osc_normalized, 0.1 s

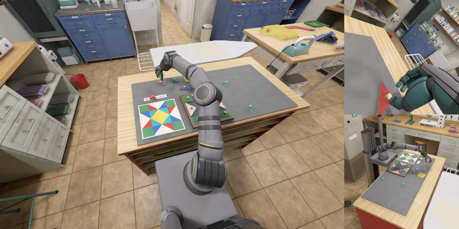R 687 55 63, 3 1 -100, 92 39 3, 21, tips 13 22 105, 17 56 105, 3 56 105. Base. Head -14 54. Camera 11 141 573, 56 -14 -81, -25 -97 0

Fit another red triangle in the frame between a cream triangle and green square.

[0.001, 0.004, -0.041, 0.000, 0.000, 0.000, 0.48, 0.000, 0.000, 0.000, 0.000, 0.000, 0.000, 0.000, 0.000, 0.000, 0.000, 0.000, 0.000, 0.000, 0.000]
